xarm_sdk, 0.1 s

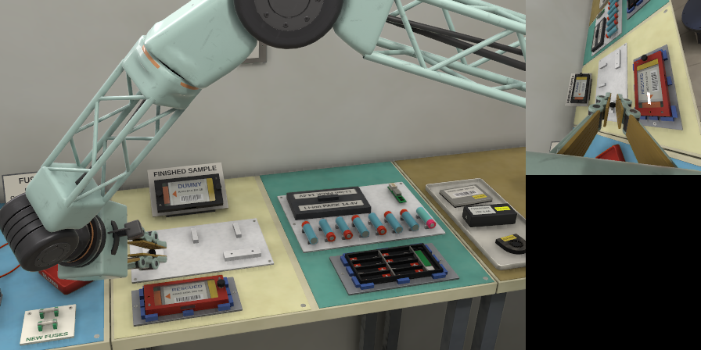R 270 -850 76, -78 -12 -62, 54 39 -75, 13. Base. Camera 994 -158 768, -75 -47 -48, -53 85 -1
arm.set_servo_cartesian([270.4, -850.1, 76.4, -129.6, -14.0, 110.0])
arm.set_gripper_position(65)
base.move(0.0, 0.0, 0.0)

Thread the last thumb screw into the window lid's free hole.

arm.set_servo_cartesian([290.1, -840.2, 73.4, -122.5, -32.0, 123.3])
arm.set_gripper_position(50)
